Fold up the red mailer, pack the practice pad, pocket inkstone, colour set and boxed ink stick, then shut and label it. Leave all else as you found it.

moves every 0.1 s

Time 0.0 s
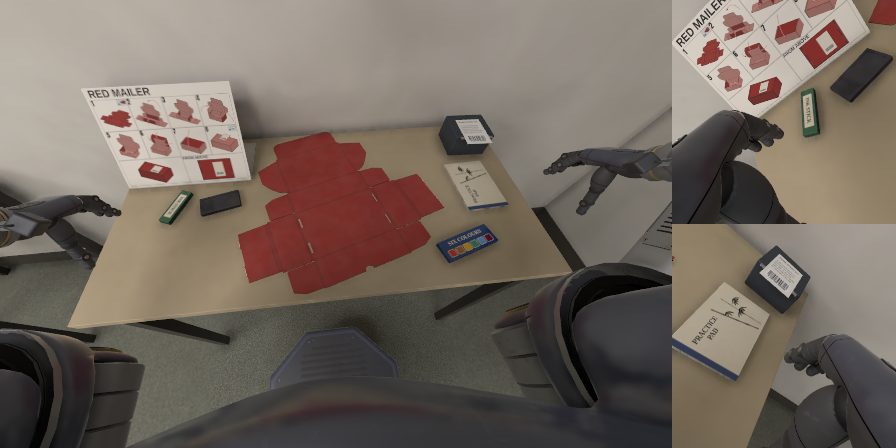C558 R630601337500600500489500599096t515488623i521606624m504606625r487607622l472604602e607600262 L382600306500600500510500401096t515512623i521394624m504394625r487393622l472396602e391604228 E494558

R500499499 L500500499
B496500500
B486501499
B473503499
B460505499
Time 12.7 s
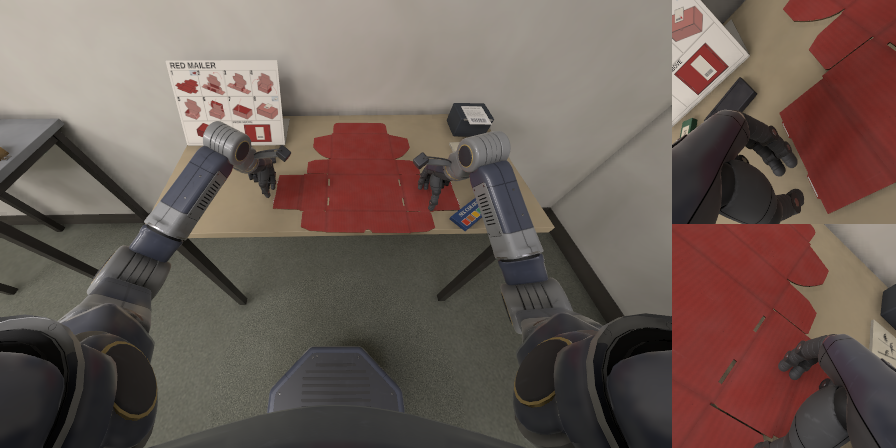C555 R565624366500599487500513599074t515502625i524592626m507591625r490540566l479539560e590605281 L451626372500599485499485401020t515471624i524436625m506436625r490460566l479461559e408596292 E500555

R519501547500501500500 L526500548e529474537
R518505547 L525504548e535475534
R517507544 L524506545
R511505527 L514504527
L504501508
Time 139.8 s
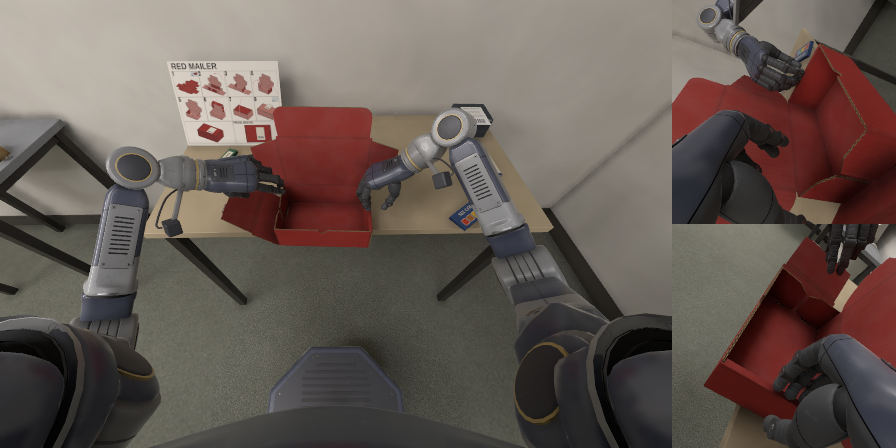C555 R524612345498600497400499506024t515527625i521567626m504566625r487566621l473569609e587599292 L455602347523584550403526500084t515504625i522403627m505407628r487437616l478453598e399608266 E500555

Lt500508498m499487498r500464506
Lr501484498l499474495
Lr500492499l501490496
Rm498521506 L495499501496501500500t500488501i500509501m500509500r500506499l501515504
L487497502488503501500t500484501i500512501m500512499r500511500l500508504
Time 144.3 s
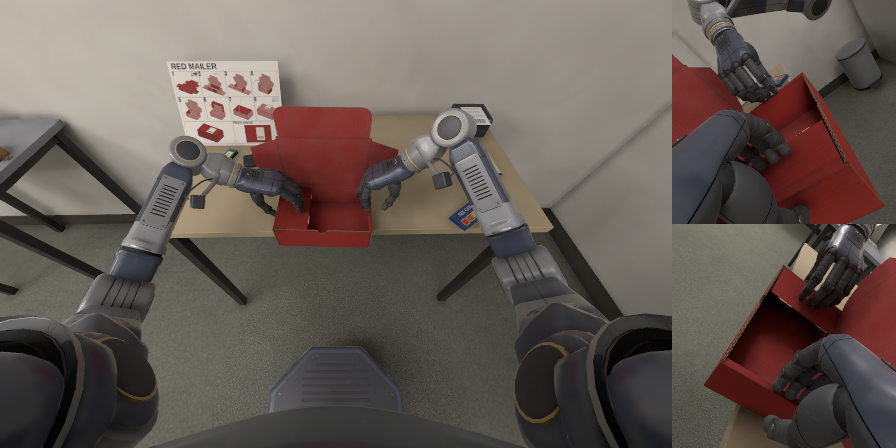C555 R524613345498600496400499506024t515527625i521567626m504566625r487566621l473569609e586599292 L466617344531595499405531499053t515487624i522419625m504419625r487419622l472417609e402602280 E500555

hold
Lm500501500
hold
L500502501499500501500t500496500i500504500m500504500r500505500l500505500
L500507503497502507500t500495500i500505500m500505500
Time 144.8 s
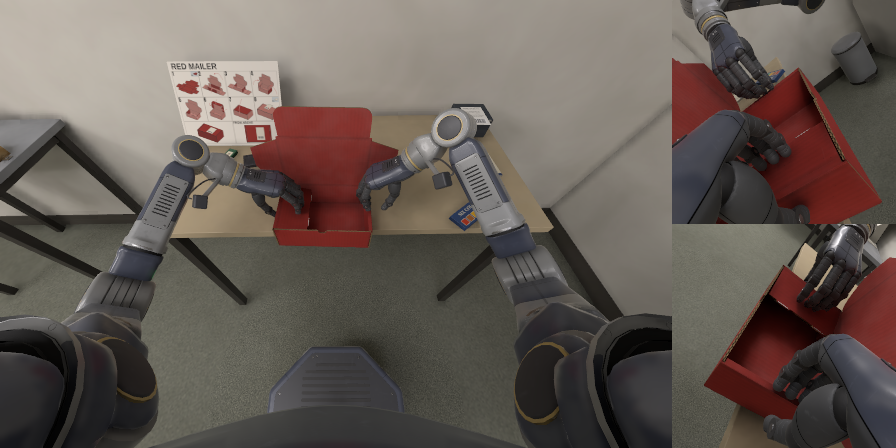C555 R524613345498600497400499506024t515527625i521567626m504566625r487566621l473569609e586599292 L466618345529596499404529500050t515485624i521422625m504420625r487422622l472420609e402602281 E500555

L500512506496504514500t500495500i500505500r500505500l500505500
L500514506498503517500t500501500i500505500m500499500r500506500l500505500
L499515503499501518500t500501500i499500500m499500500r500504500
Rm499520506 L498514501500500517500t500494499i499503500m500502500e498486512
L498512501500500516500t501492499r500502499
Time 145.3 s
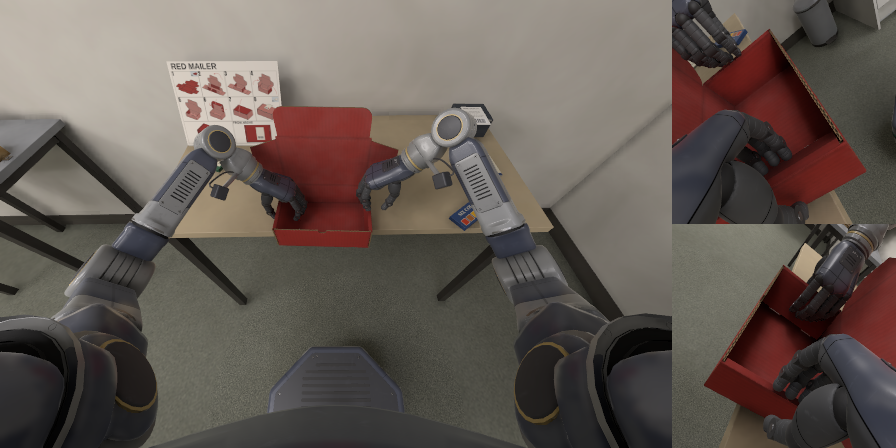C555 R524612345498600497400499506024t515527625i521567626m504566625r487566621l473569609e586599292 L464625346498600495400498503042t515481624i521426625m504423625r487427622l472426609e402594289 E500555

L498511501500500512500i500504500l500501500
L498509500500500509500t500495500i500504500m500503500l500503500
L497507500500500506500t500496500m500503500l500504500
L497504500500500503500i500504500m500503500
L497503500t500497500i500505500m500503500l500503500
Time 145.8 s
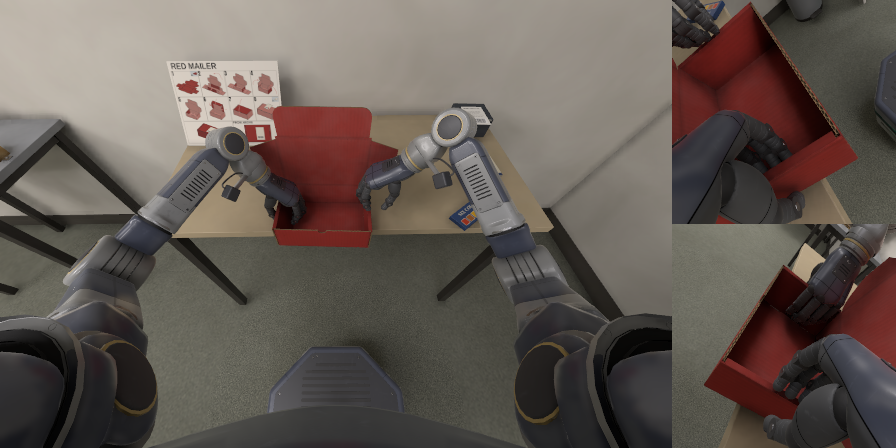C555 R524612345498600497400499506025t515527625i521567626m504567625r487566621l473569609e586599292 L463628346486599495401486503031t516474624i521428626m504427625r487429621l472429609e402591292 E500555

Rm498519506 L497502500t500497500i500505499m500503500l500503500
L497502500
Rm498518506 L496503500
Ri500499499
Rm499517506 L496502500
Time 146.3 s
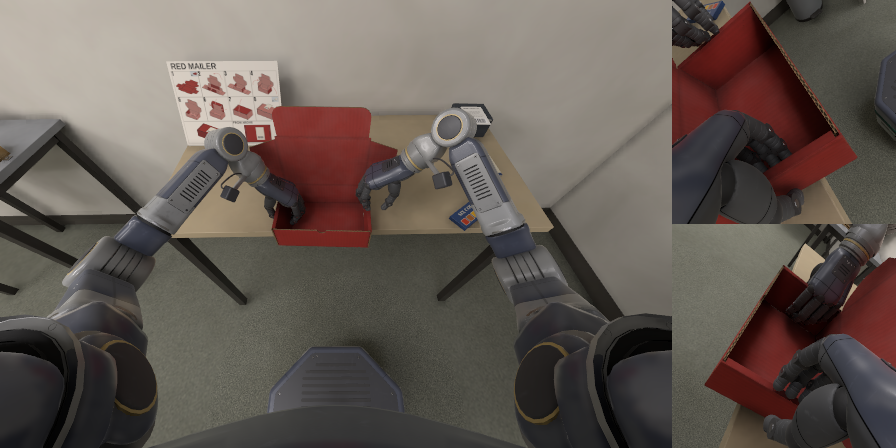C555 R524612345498600497400498506025t515527625i521567625m504567625r487566621l473569609e586599292 L463628346486599495401486503028t516471624i521429625m504428625r487429621l472432609e402592292 E500555

L495502500
Ri500499500
Rm499516506 L495502500
Lr500500501
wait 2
Rm499515506 Lr500502500
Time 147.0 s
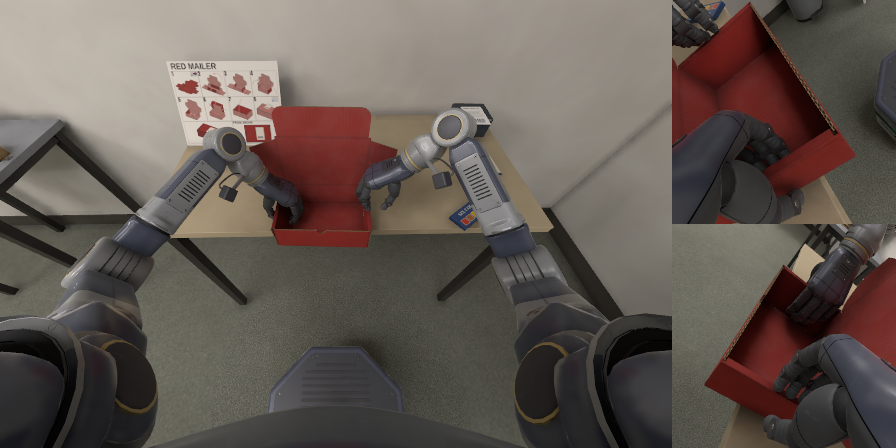C555 R524612345498600497400498506025t515527625i521566625m504567625r487566621l473569609e586599292 L462628346486599496401486503029t516471624i521428625m504427626r487428622l472432609e402592291 E500555

hold
hold
Rm499514506
Ri500501500
hold
hold
Rm499514506
Rm499513506
Ri500499500
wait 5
L495502500500500495500
Rm499513506 L493502501500500489500
L493501501499500487500
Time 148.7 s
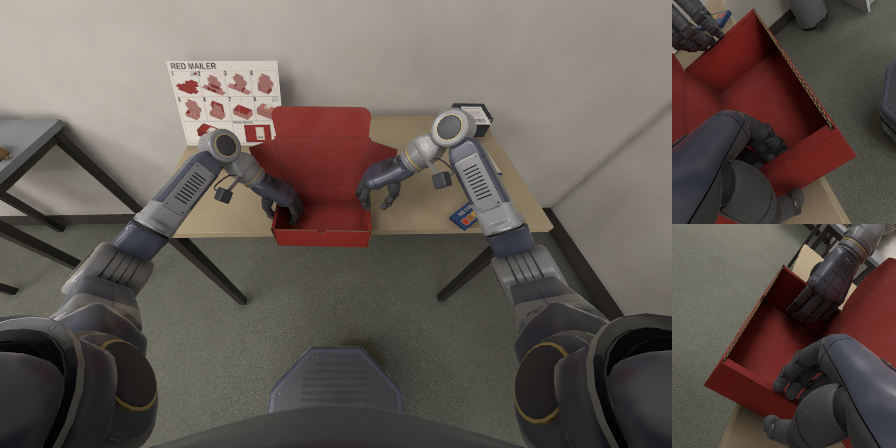C555 R524612345498600497400498506024t515527625i521566625m504566625r487566621l473569609e586599292 L462628346492600496400492503029t516471624i521428625m504427626r487428622l472432609e401594289 E500555

L494501500499500486500i500506499
L495500500500499486500t500498499i500507499r500502499
L495499501500499486500t500496499i500509499m500505499
L495499501499500486500t500495499i500509499m500505499r500502499
L495500501500500488500t500495499i500510499m500505499
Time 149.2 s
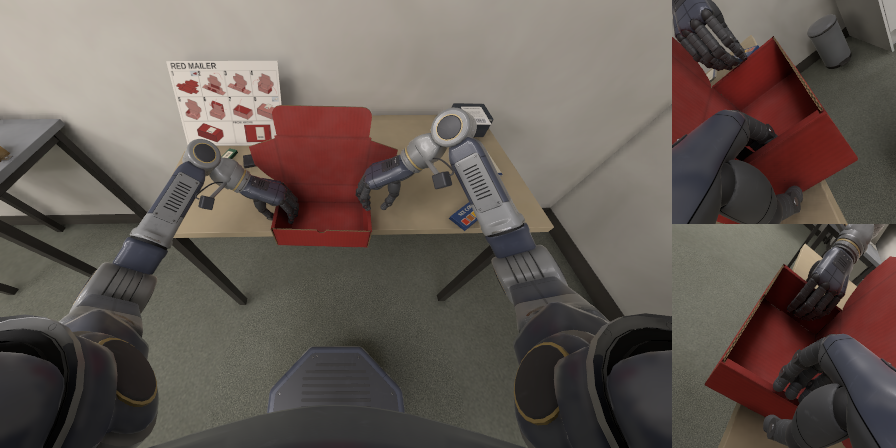C555 R524612345498600497400498506024t515527625i521566625m504566625r487566621l473569609e586599292 L461629346520598494402520503024t516468623i521429626m504428626r487429621l472431609e402600283 E500555

L496500501500499499500t500494499i500510498m500506499e497498499
L498499501501499511500t500493498i500511497e494488507
L500499501501499518500t500492498i500512497m500507498
Rm500512506 L500499500501499519500t501492498i499513497r500502500
L499500500500500519500t501490497i499513497m500507498
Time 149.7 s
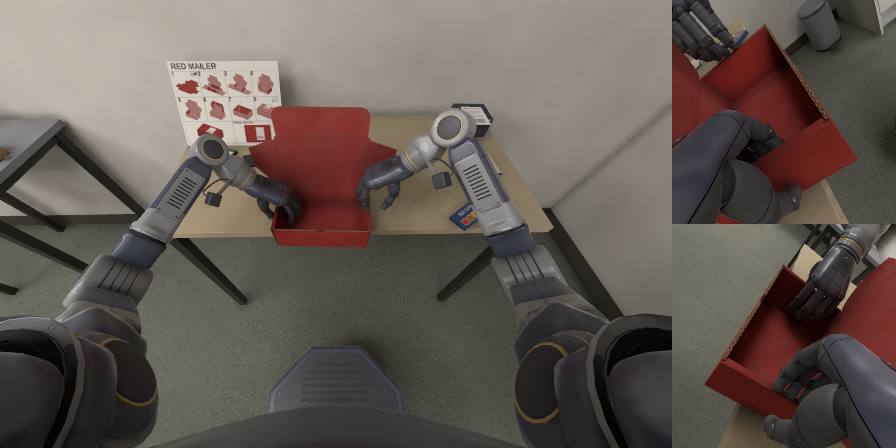C555 R524612345498600497400498506024t515527625i521566625m504567625r487566621l473569609e586599292 L461629346502600495400503503022t516467623i521430626m504429626r487429621l472432609e401596287 E500555

L499502501500500518500t501489496i499514497l500501500
L498502501500499512500t501487495r500502500
L496503501t502486495m500507498
Rm499510505 Lt502484494i500514496l500501500
Lt502483494i500515496m500508498r500502500
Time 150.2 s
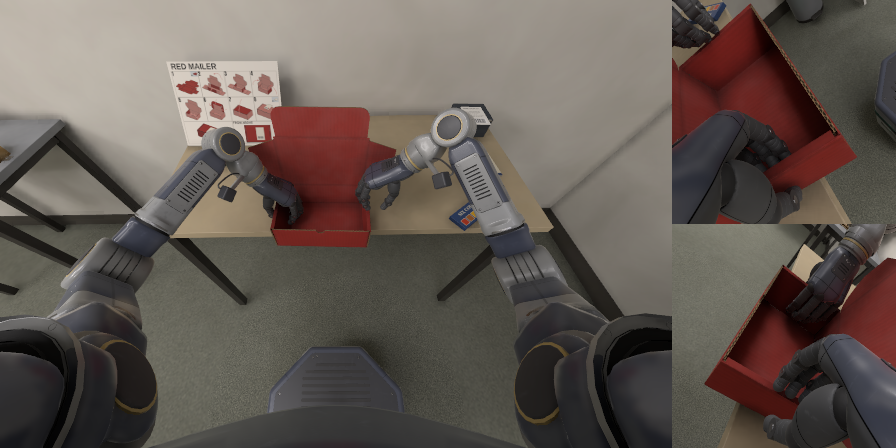C555 R524612345498600497400498506025t515527625i521566625m504568625r487566621l473569609e586599292 L462628346487599495401487503022t516468623i521431626m504429625r487430621l472433609e402592291 E500555

Lt502482493l500501500
hold
Rm500509505 Lt502480492i499516496m500509498r501503499l500501500
hold
Lt502479491i499517495r500503499l500502500
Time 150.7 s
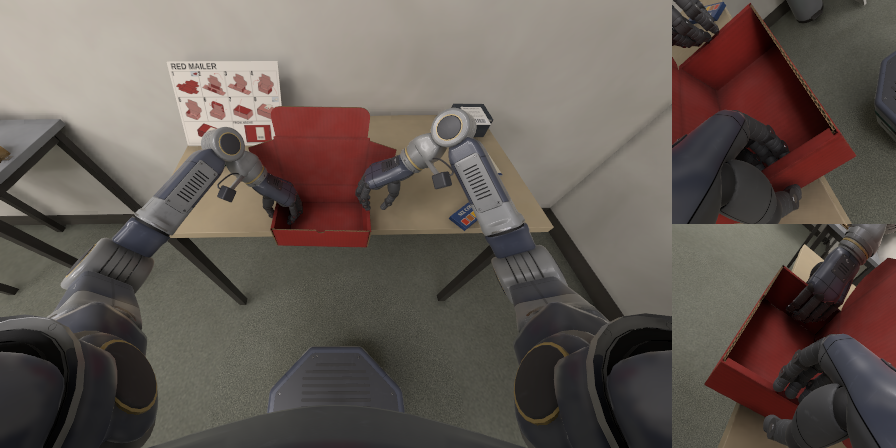C555 R524612345498600497400498506024t515527625i521566625m504567625r487566621l473569609e586599292 L461628346487599495401487503019t516466623i521432625m504431625r488432621l472434609e402592291 E500555

hold
Rm499509506 Lt503478491i500517495
Lt503478490r500502500l500502500
Lt503477490m501506498
Lt503476489i499518494m501508498r500502500
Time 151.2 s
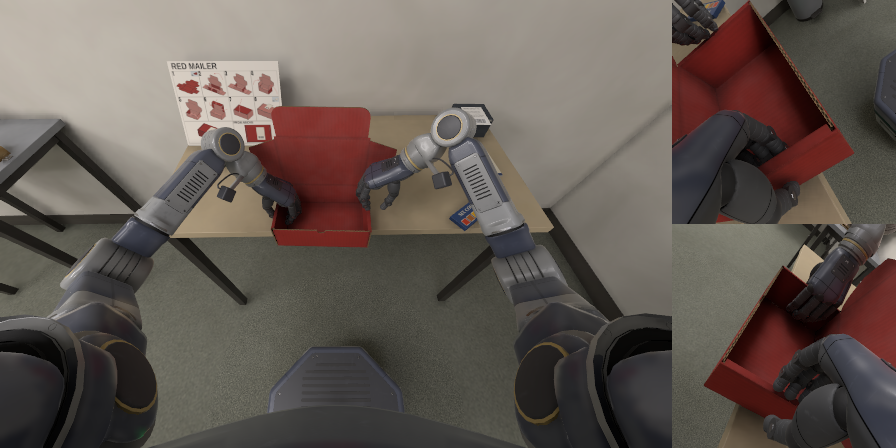C555 R524612345498600497400498506024t515527625i521566625m504566626r487566621l473569609e586599292 L461629346486599495401486503012t516462621i522436625m504435624r487434621l472437609e402592291 E500555

Lt503476489r500503500l500502500
Rm500511505 Lt503475488i499518494m500507499
Rm500512505 Lt503476488i499516494m500507498r500503500
Lt504475488i498517494m500508498r501503499l500502500
Rm499513505 Lt504474486i498518493m500508497r501503499
Lt504472485i499519493m500509497
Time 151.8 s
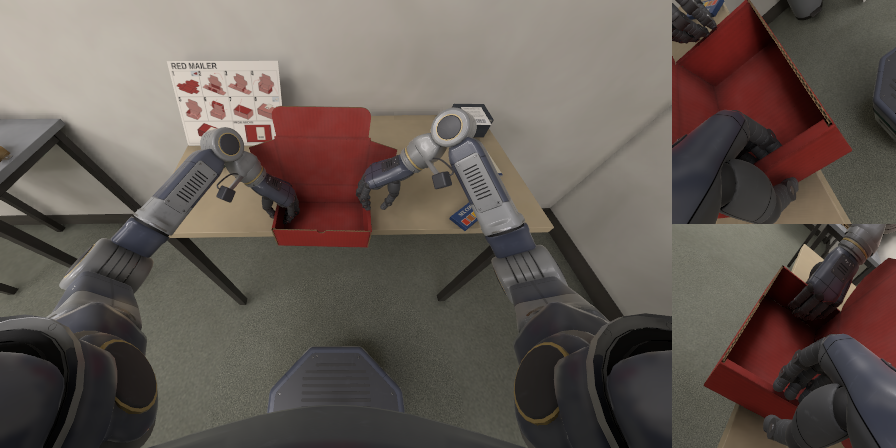C555 R524612345498600497400498506024t515527625i521566625m504566626r487566621l473569609e587599292 L461629346486599495401486502004t516459621i520440624m504439624r488438620l473440609e402592291 E500555

Lt505470484i500520493r500502500l500502500
hold
hold
hold
L502505499500501505500m500509496r500502500l500502499
L503509499500501510500
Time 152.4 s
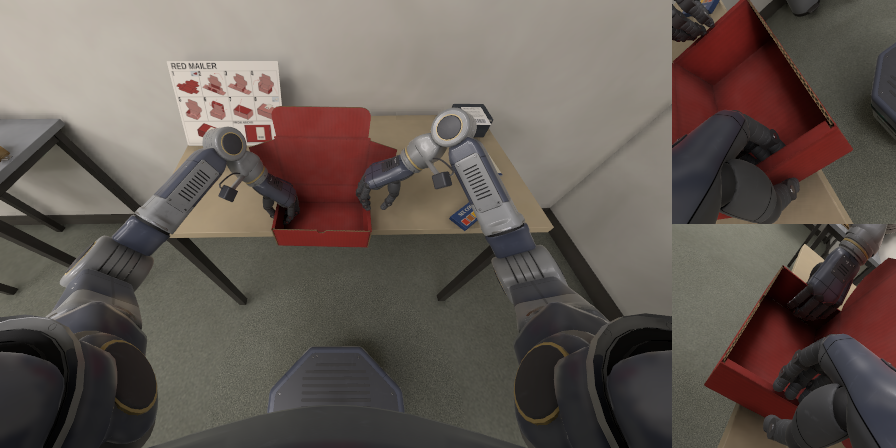C555 R524612345498600497400498506024t515527625i521566625m504566625r487566621l473569609e587599292 L461629346483598496401483503004t517460622i523441625m504440624r488439621l473442609e402591292 E500555

Rm500513504 L503512499500500512500
L503515500500500512500t504469483i497520491r500503499
L502518500500500513500
Rm500511505 L501519499500500512500e506495509
Rm500510505 L499517499499500508500t503465481i495515493r500502500
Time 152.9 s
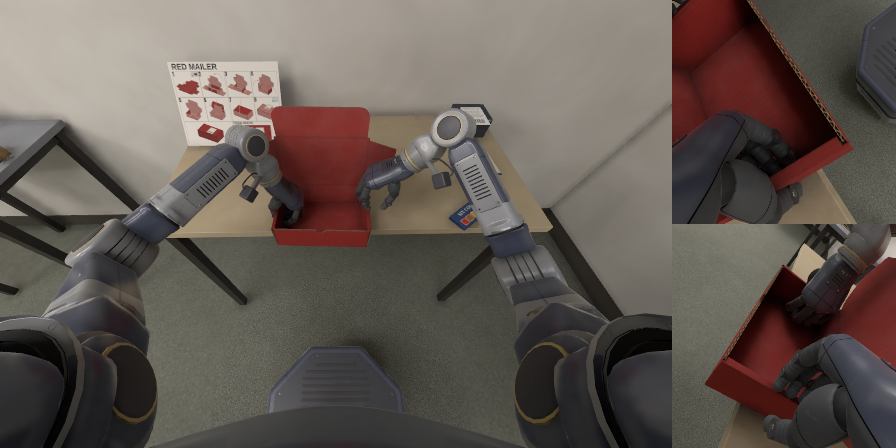C555 R524612345498600497400498507025t515527625i521566625m504568625r487566621l473569609e586599293 L461630347464593497407464502005t517464623i525445623m504443622r488443620l473443608e405587298 E500555

hold
hold
Rm500510505
Lt503473488i500513495m501505499
Rm500509506 L498512500499500500500t501490497i500504499m500502500r500501500
Ri500501501 L498509500499500496500t500501500i500499500m500499500r500499500l500499500
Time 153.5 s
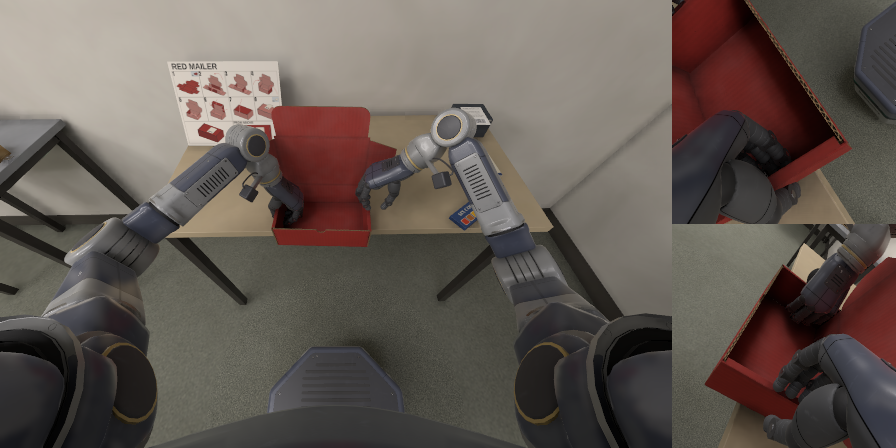C555 R524612345498600497400498507025t515527625i521566625m504568625r487566621l473569609e586599293 L461630347464593496407464503006t516464622i520444623m504442623r488443620l473443608e405587298 E500555

L497505500500500493500t500502500i500498500m500497500r500497500l500498500
L497496500500500491500t500503500i500497500m500496500r500496500l500496500
Ri500499500 L498473500500500487500t500503500i500497500m500496500r500496500l500496500
Ri500499499 L497454500500500484500
L491451503499498484500m499500500e489490496
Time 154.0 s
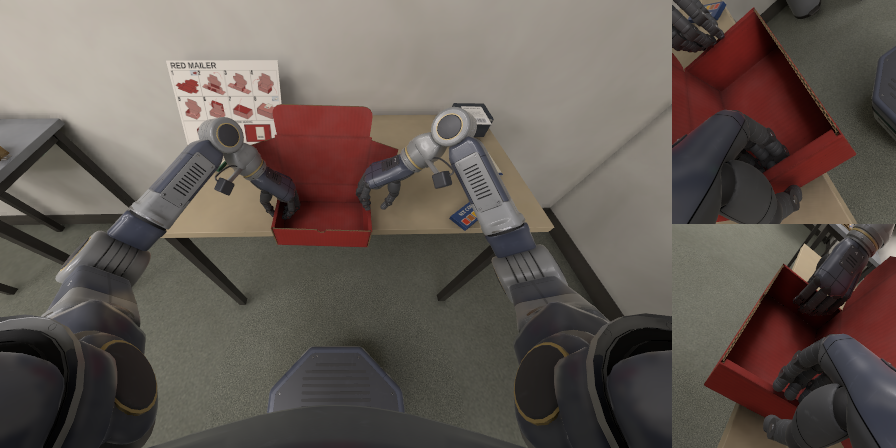C555 R524612345498600497400498506024t515527625i521566626m504565625r487566621l473569609e587599292 L461621346487599496401487503014t516468622i520439624m504438623r488438620l473439608e401589292 E500555

L486459506499497487500m500501500
Rm500512505 L489476505500497493500
Rm500512505 L493492503500498498500i500505498r500505499
Li500506498m500505498
Lm500506498r501506498
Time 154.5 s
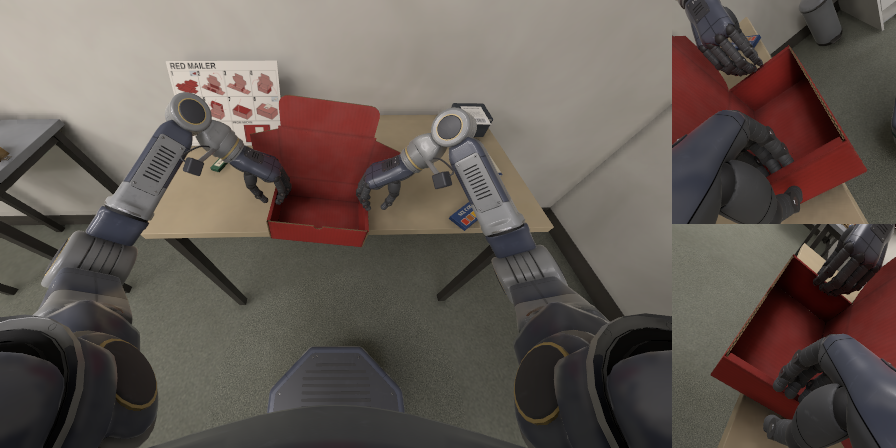C555 R524612345498600497400498506024t515527625i521566625m504567626r487566621l473569609e586599292 L458610348500600495400500500018t516469622i520436624m504435624r487434622l473438608e398586292 E500555

Rm499510504 L496500501i500507498m500507497r501506498
L493501505500500500500i500507498r501507497
Rm499509504 L490502509500501500500i500508498m501507497
L491506509m501506497r500507498
Rm500499499 L497509504t500502501i500497502m500497502r500496501l500494501
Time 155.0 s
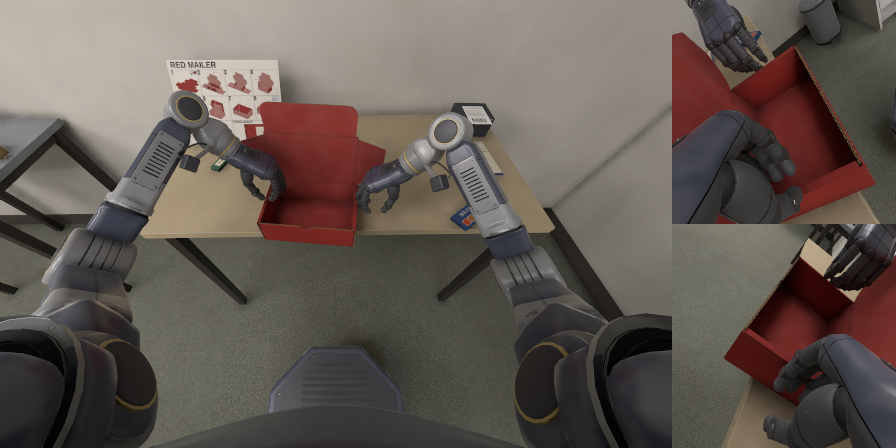C555 R524615344500600495400500507029t515527625i521566625m503576630r487566621l473569609e586600290 L455611350500600495400500501011t516469622i520444622m504442621r488442619l473438608e399585291 E500555

Rm500494497 L500511500t500503501i501492502m500493503r499493502
Rm500492497 L500511498t499503501i501492502m500493503r499492502
Rm500493497 L500512499t499502501i501495501m500496502l500498500
L500512499t500501501m500498501r500498501
L501508499
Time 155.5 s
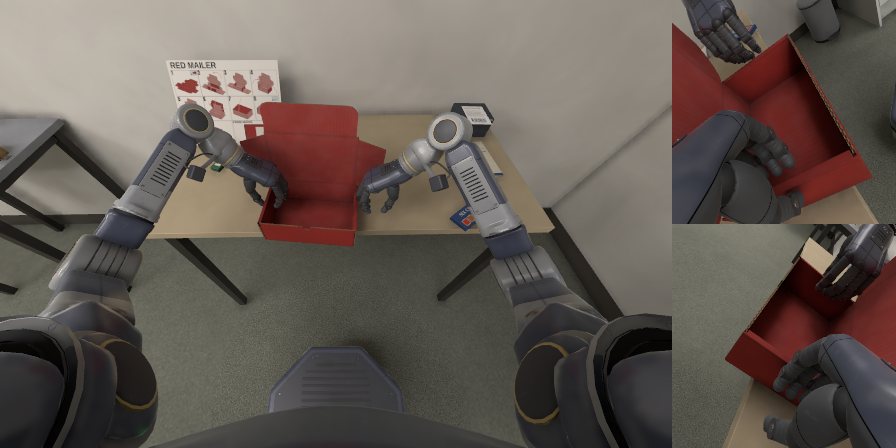C555 R524615344500600494400501506024t515527625i521566625m504567626r487566621l473569609e586599291 L455617350500600495400500501023t515473624i521435625m504435625r487433621l473432609e400588290 E500555

hold
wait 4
L500499498
hold
hold
hold
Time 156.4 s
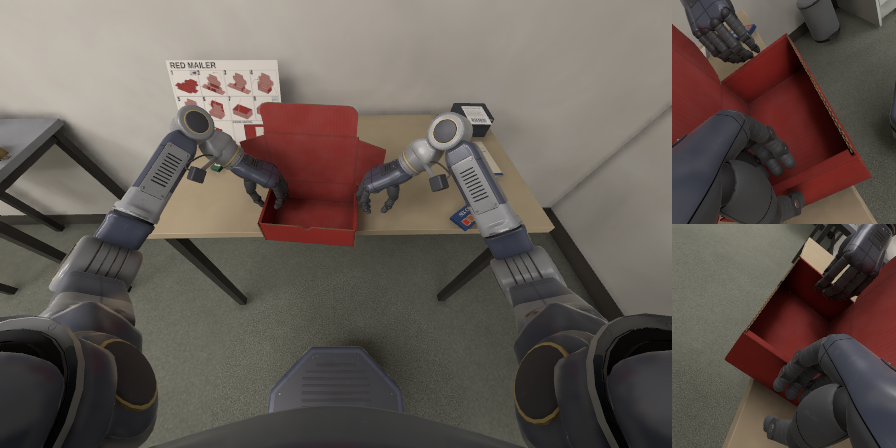C555 R524615344500600494400501506024t515527625i521566625m504567625r487566621l473569609e586599291 L455617350500600495400500501023t515473624i521435625m504434625r487433622l473432609e399589290 E500555

R495487499t500492500i500508500m500508500r500509500l499508500 L497494499
R488476499501501500500 L493488500500501500500
R476484500502501500500i500507500r500507500l500507500 L487481502500503500500i500499500
R468500500503501500500e489498509 L484479503500504500500e496482508
R475513500502501500500 L489485502500503500500
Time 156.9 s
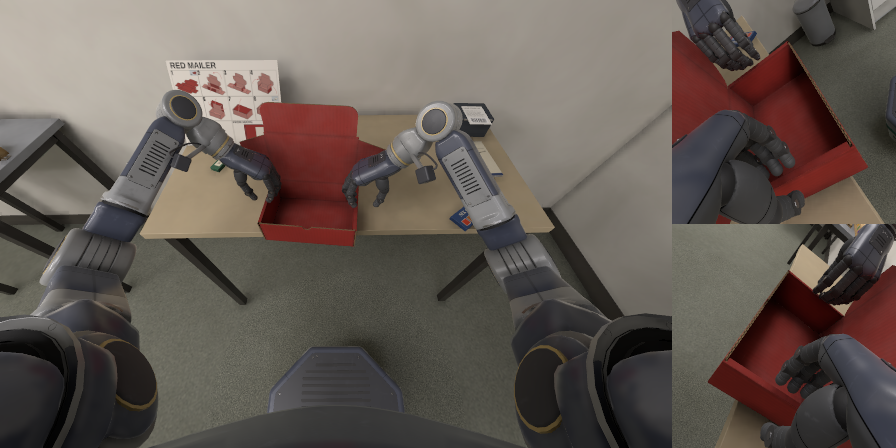C555 R517609344500600496400501507039t515520625i521574625m503574625r487575622l473577609e583597296 L451611351500600495400500504023t515473624i521435625m504434625r487433622l473432609e398584292 E500555

R487519500501501500500
R495523499
R499523498 L501500499
R501515499
hold
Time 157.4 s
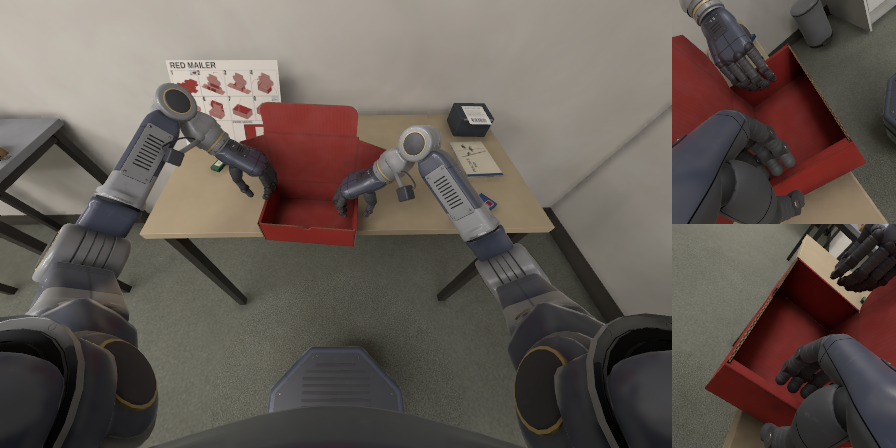C555 R511620344500600498400501509040t515519625i521574625m503575625r487575622l473577609e581601292 L449609351499600495400500506023t515472624i521434625m504434625r487433622l473432609e398583292 E500555

hold
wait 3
R501498499
hold
hold
hold
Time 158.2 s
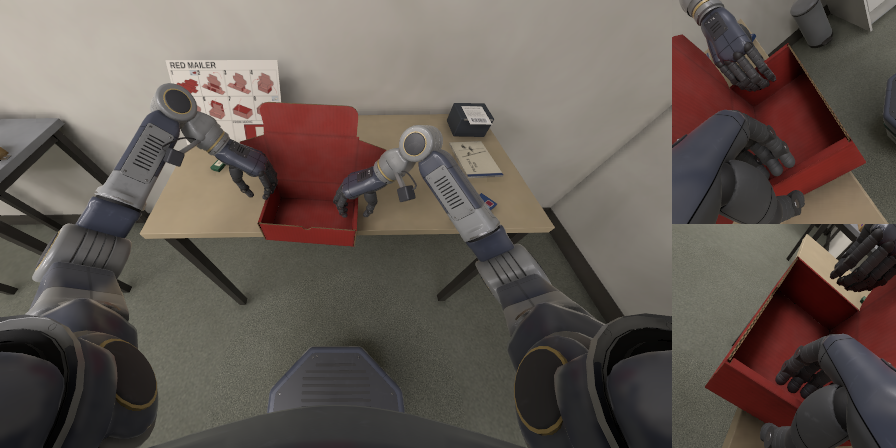C555 R512620344500600498400501509040t515519625i521574625m503575625r487575622l473577609e581601292 L449609351499600495400500506023t515472624i521434625m504434625r487433622l473432609e398583292 E500555

Rt500507500i500495500m501495500r500495500l500495500 L500501498
L500503497
Rt500507500m500495500r500495500l500495500 L500506498
Rt500506500i500496500m500495500r500495500l500495500 L500509498
R501500498t500505500i500496500m500495500r500495500l500495500 L500511498
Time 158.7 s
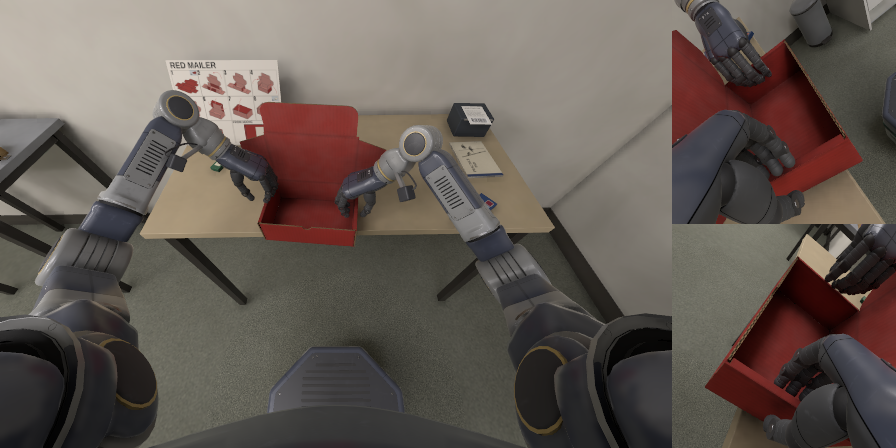C555 R512620344500600498400501509025t515528625i521568625m504568626r487568622l473570609e581601293 L449612351500600495400500506023t515472624i521435625m504435624r487433622l473432609e398585291 E500555

Rt500505500i500496500m500495500r500495500l500495500 L500511499
Rt500505500i500495500m500494500r500495500l500495500 L499515499i500498501m500498501
Rt500505500i500496500m500495500r500495500l500495500 L499519499
Rt500505500i500495500m500494500r500495500l500495500 L498519499i500496502m500496503
Rt500506500i500495500m500494500r500495500l500495500 Lm500494504
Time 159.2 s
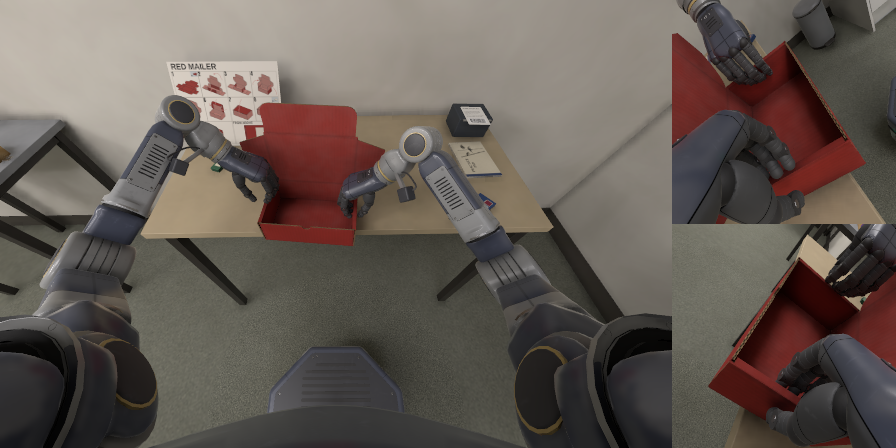C555 R511620345500600498400500509010t515535625i521561625m504560626r487560622l473562609e581602293 L450613352502600496400502506020t515472624i521438623m504438623r487433622l473432609e398586292 E500555

Rt500506499i500495500m500499499r500495500l500495500 Li499493503m500493504
Rt500506499i500495500r500499500l500495500 Li499492504m500492505
Rt500506498i500498499m500496499r500499499l500495500 Lm500491505
Rt501517494i499493497m500493498r501497499l500497500 Li500491504m500490505
Rt503526489i499487495m500490497r501496498 Li500490503m500490505
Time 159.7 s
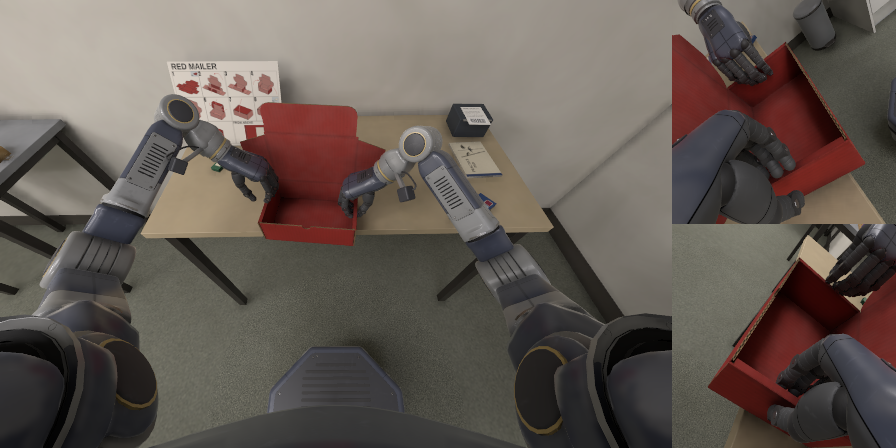C555 R511620345500600498400500508006t515538625i521559625m504558626r487559622l473557610e581602294 L450613352502600496400503506020t515473624i521437625m504437624r487433622l473432609e398586292 E500555

Rt503529486i499486494 Li500490503m500489505
Rm501491496r500496499l501497499 Li500489503
Rr500497499 Lm500488505
Li500488503
R499500502r500496499 Lm501488504
Li500488502
Lm500488504
Li499488501
Li499488501
L500514499499500503500t500508500i499479501m500480504r500492500l500492500
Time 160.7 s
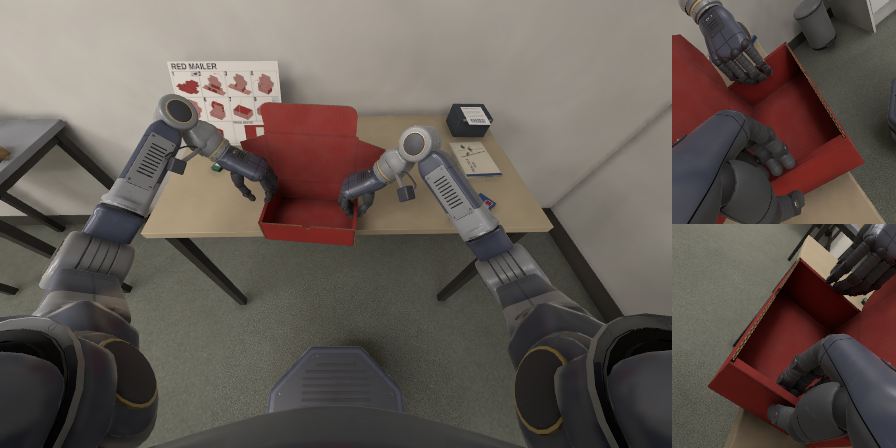C555 R512620345501600498400501508004t515539624i521557625m504558625r487558622l473557609e581601294 L449613352503600496400503506023t515472624i521435625m504434624r487433622l473432609e398586292 E500555

L500504499499500501500t500516500i499468499m501469502r500484500l500487500
L499495497499500500500t500523500i500469497m501459500r500478500l500480500
L498485492t500522500i501487498m501460498r500483500l500482498
L495478488501498501500t500514500i501499500m500493498r500487500e491492495
L491482486501495500500i501505501m499509500l500494498e488495489
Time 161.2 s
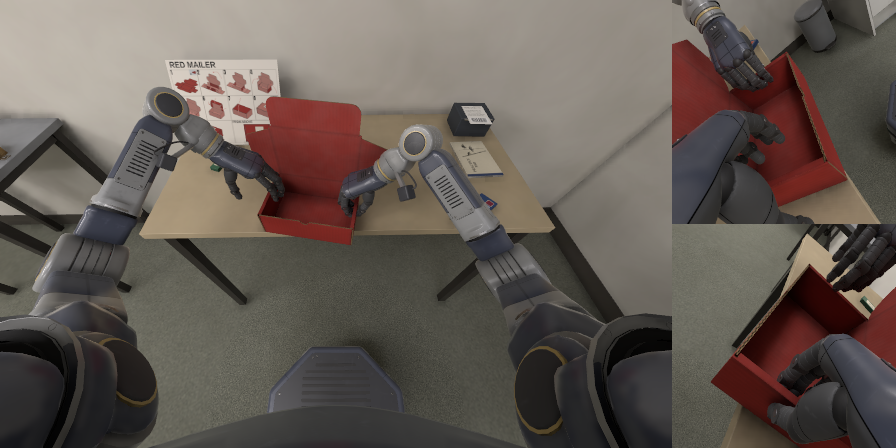C555 R512620344500600498400501508004t516539624i521559625m504557625r487556621l473555609e581601292 L448608348503600496400503504087t515499625i521402624m505392624r487409622l473409609e396585289 E500555

R502500502 L487488486501490500500m499513501
R505500510500499500500 L484494486501485499500
R508499516500498500500 L482497485501483499500
R510500520500497500500 L481498485502482499500
R512500521501497501500 L481498485502481499500
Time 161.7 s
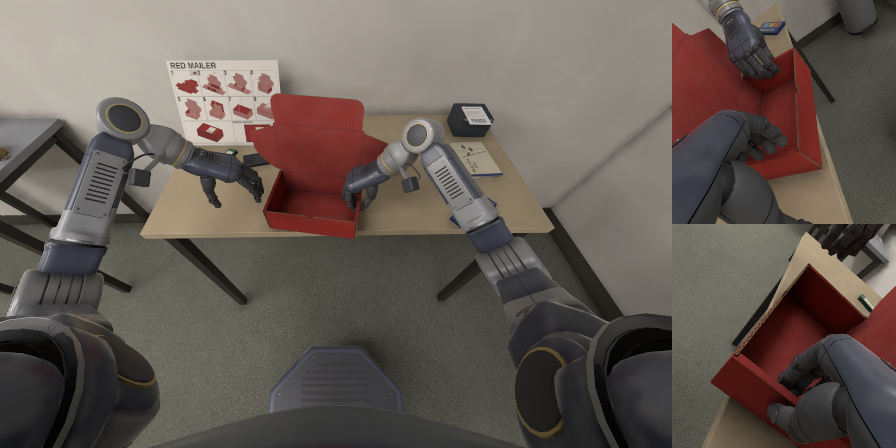C555 R514620350500600498400501506004t516539624i521558625m504557625r487556621l473555609e581598296 L440604342505600499402504481080t515501625i521406625m504405625r487406622l473405607e389590275 E500555

R513500522501497500500 L481498484501481499500
R512499523500497500500t501527488m500492497r501497499 L482498484501481499500
R511500522500497500500 L482498485502482499500e496511470
R510500519500498500500 L481498485502482499500
R509500516501498500500 L481498484501482499500
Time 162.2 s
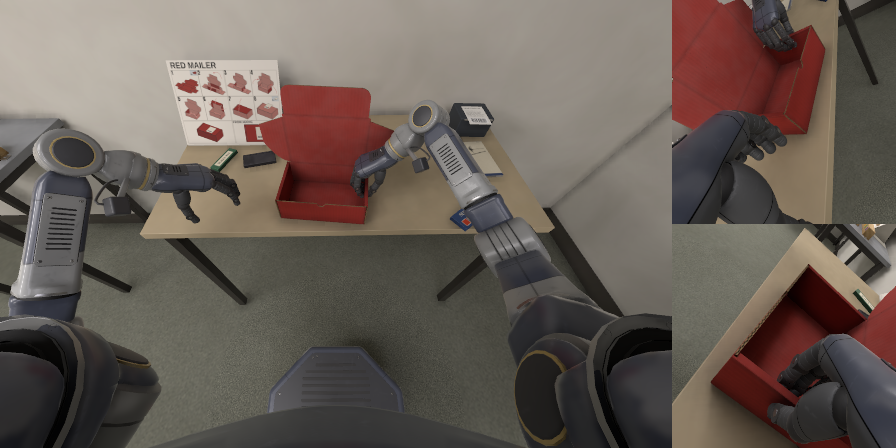C555 R520620362500600498400500500004t516539624i521559625m504557626r488556621l473555609e578591302 L430603334506600504415508448080t515501625i521406625m504405625r487406622l473405607e387597258 E500555

R506500511 L482497484501482499500
L482498485502481500500
R501500500500500500500 L482498485502481500500
L482497484501482499500
L482497484501482499500e507508477
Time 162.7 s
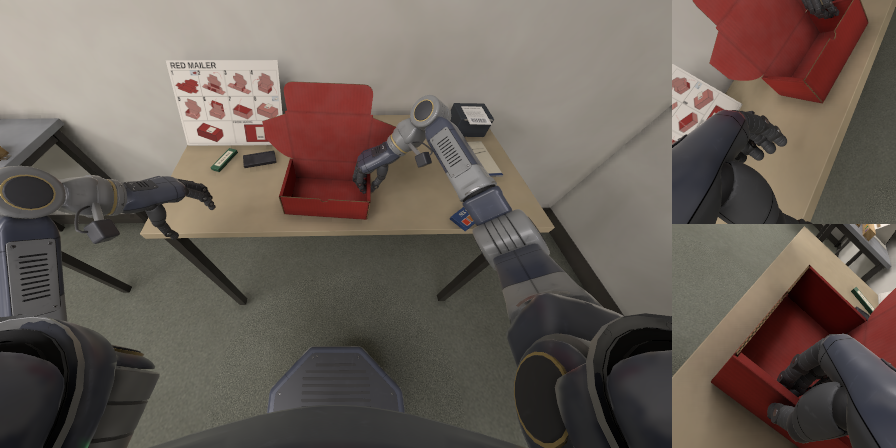C555 R522620366500600498400500498004t516539624i521559625m504557626r488556621l473555609e577589304 L418602326505599510441511420080t515501625i521406625m504405625r487406622l473405607e390604244 E500555

L482498485502482499500e508508478
L482498485502482499500
L482498485501481499500
L482497485501481500500e515512488
L482497484502482500500e521517497
